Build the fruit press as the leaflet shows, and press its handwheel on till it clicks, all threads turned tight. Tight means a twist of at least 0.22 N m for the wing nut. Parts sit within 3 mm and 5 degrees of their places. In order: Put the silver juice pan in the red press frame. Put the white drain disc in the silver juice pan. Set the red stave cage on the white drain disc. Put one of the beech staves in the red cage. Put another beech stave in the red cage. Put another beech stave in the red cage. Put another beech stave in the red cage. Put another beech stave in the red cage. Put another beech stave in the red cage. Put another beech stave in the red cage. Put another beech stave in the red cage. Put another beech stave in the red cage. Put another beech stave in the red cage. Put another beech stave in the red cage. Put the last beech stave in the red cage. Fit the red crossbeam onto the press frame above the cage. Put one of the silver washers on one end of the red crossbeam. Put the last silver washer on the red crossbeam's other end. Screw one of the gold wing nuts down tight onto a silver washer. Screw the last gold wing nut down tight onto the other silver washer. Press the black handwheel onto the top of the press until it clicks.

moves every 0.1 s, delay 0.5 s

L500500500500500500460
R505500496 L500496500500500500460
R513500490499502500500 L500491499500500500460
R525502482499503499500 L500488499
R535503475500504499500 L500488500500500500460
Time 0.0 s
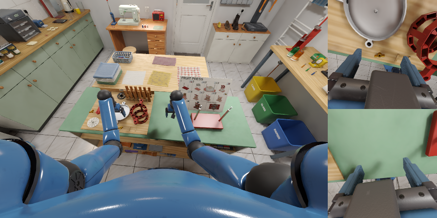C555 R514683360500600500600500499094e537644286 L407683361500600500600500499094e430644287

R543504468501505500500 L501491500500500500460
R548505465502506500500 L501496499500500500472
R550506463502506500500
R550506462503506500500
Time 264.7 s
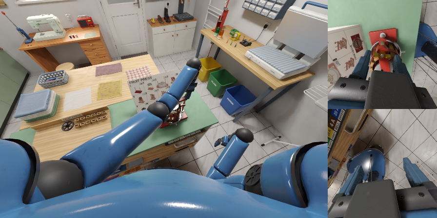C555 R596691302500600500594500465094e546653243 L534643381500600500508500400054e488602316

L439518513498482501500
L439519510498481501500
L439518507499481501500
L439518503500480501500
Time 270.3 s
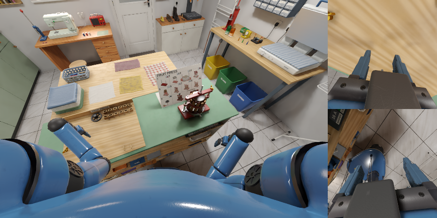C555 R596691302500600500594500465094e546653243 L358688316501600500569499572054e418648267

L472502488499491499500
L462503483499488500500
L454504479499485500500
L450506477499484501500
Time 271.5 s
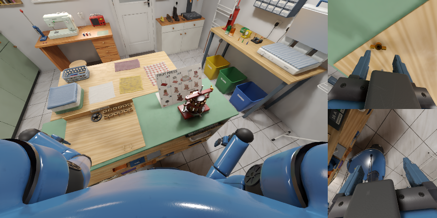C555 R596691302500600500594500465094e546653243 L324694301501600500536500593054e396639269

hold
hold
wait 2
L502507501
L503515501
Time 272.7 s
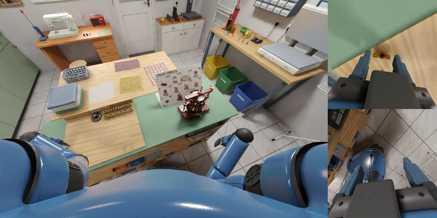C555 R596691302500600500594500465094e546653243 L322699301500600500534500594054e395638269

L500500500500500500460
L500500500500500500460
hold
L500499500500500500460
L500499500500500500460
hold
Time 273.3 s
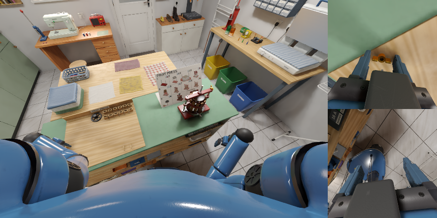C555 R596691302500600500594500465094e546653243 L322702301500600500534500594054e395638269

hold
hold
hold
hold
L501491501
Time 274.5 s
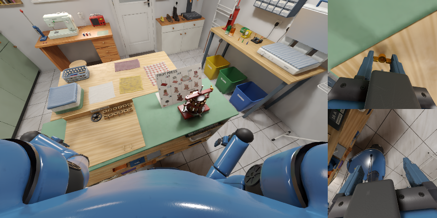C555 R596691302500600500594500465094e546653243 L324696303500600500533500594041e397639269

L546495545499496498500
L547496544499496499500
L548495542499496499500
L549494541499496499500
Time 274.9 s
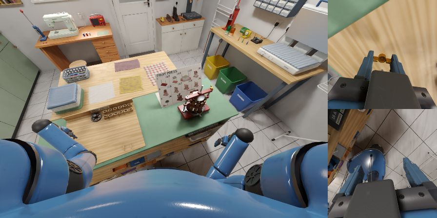C555 R596691302500600500594500465094e546653243 L341690319501600497527502596041e405641275

L550493541499496499500
L551493540499496500500
L552493538499497500500
L553491536499497500500
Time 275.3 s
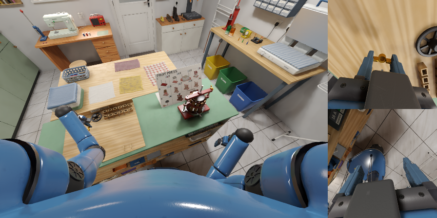C555 R596691302500600500594500465094e546653243 L361688338503600495520504598041e412642282

L554490534499496500500
L555490532499496500500
L555488529500496500500
L557487527500496501500
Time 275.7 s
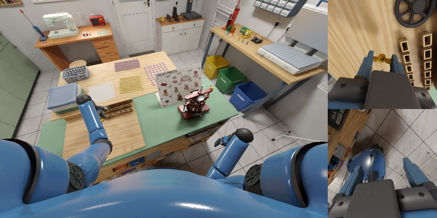C555 R596691302500600500594500465094e546653243 L384685356503600493515506599041e419640290

L558487525499495501500
L558486523499495501500
L559484520500495500500
L560483518501495500500
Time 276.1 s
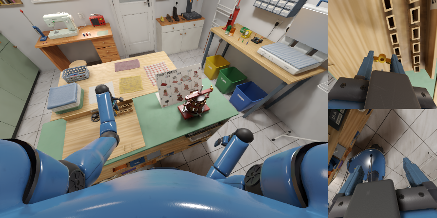C555 R596691302500600500594500465094e546653243 L408681370502600492509508599041e428637299

L560482516501495501500
L560482513500494501500
L561481510501493501500
L561480507501493501500
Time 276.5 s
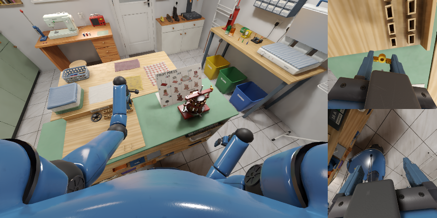C555 R596691302500600500594500465094e546653243 L431676379501600491502509600041e435633305

L561479504501493501500
L560478502501493501500
L560477500502493500500
L560477498502493500500
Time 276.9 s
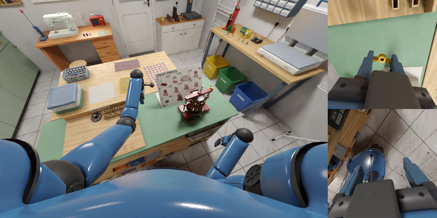C555 R596691302500600500594500465094e546653243 L461667386500600492492508599041e450626313

L560476495502492500500
L560475493502491500500
L559475492502491499500
L558476491503492499500
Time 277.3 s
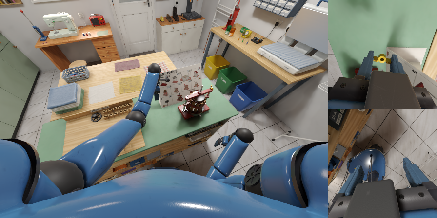C555 R596691302500600500594500465094e546653243 L487657387499600494481506598041e464618317

L554479490503492499500
L547483490502493499500
L535488493501495499500
L522493495501497500500
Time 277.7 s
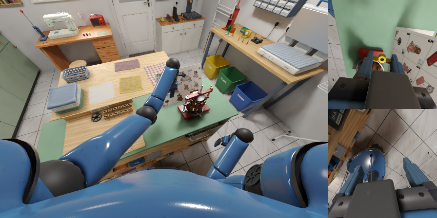C555 R596691302500600500594500465094e546653243 L514647384499600496468503595041e478608318

L510497498
hold
L500500500
hold
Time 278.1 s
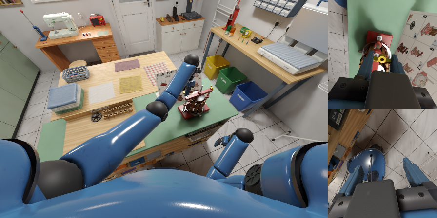C555 R596691302500600500594500465094e545653243 L534639380500600499459500591041e489599317

hold
hold
hold
L499506500
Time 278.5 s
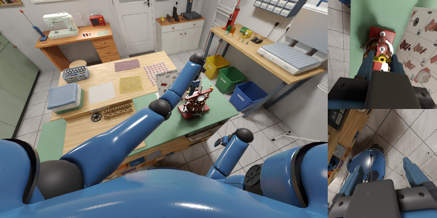C555 R596691302500600500594500465094e546653243 L537639380500600500458500591041e491597317

L499511500499500500500
L500512500
L500509500
L500507499
L500505500
L500504500
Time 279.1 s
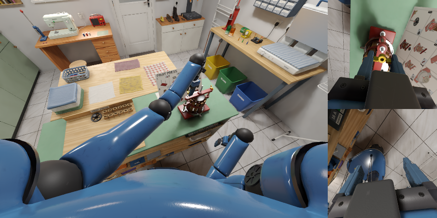C555 R596691302500600500594500465094e546653243 L537641380500600500458500591041e491597317

L500504500
L500505500
L500506500
L500505500
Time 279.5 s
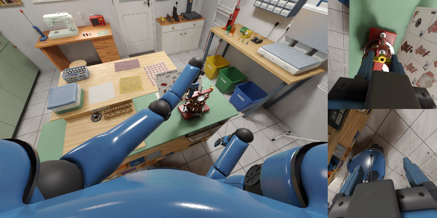C555 R596691302500600500594500465094e546653243 L537645380500600499458501591041e491598316

L500504499
L500502499
hold
hold
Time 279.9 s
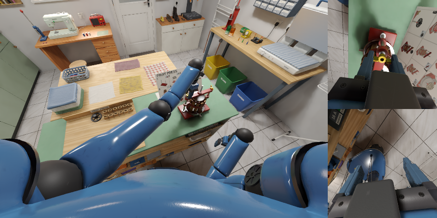C555 R596691302500600500594500465094e546653243 L537647380500600499458501591041e491598316

L500501500500524500500
L499500500500549500500
L499500500500558500500
L499500500500558500500
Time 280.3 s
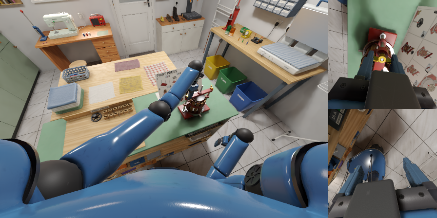C555 R596691302500600500594500465094e546653243 L537648380500600499458500591041e491599316

L500500500500558500500
L500500500500559500500
L500500500500559500500
L500500500500558500500
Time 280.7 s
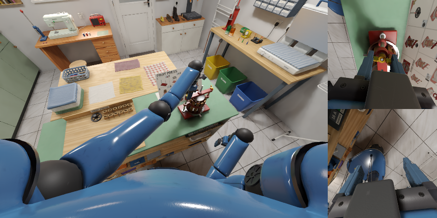C555 R596691302500600500594500465094e546653243 L537648380500600500503500600041e490599316

L500500500500558500500
L499500500500558500500
L499500500500559500500
L500500500500558500500
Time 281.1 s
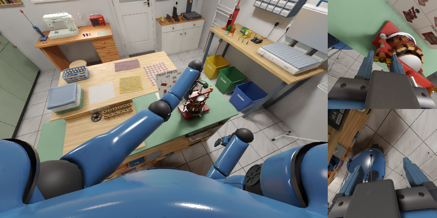C555 R596691302500600500594500465094e546653243 L537648380500600500579500561041e491599316

L500500500500558500500
L500500500500559500500
L500500500500558500500
L499500500500558500500
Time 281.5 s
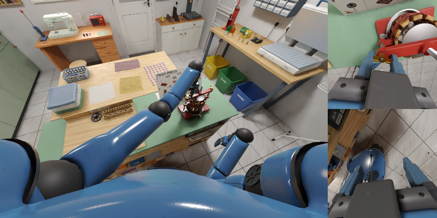C555 R596691302500600500594500465094e546653243 L537648380500600500597500477041e490599316

L499500500500559500500
L499500500500558500500
L500500500500558500500
L500500500500558500500
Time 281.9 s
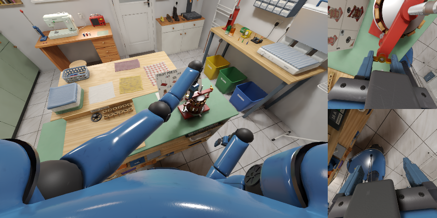C555 R596691302500600500594500465094e546653243 L537648380500600500545500410041e490599316

L499500500500559499500
L499500500500558499500
L499500500500558500500
L499500500500555500512
